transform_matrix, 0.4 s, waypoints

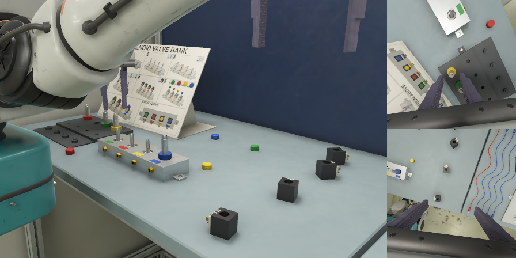R 360 -420 309, 0 0 -100, 0 -100 0, 128. L 574 249 81, 0 0 -100, -86 52 0, 46. Base. Camera -188 -635 339, 77 58 -28, 60 -80 1
right matrix: 1.000 -0.001 -0.001 0.360 -0.001 -1.000 0.001 -0.420 -0.001 -0.001 -1.000 0.309; gripper: 0.128
left matrix: -0.517 -0.856 0.004 0.574 -0.856 0.517 0.000 0.249 -0.002 -0.003 -1.000 0.081; gripper: 0.046
base: 0.000 0.000 0.000

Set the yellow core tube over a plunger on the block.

left matrix: -0.517 -0.856 0.003 0.573 -0.856 0.517 0.000 0.248 -0.001 -0.003 -1.000 0.015
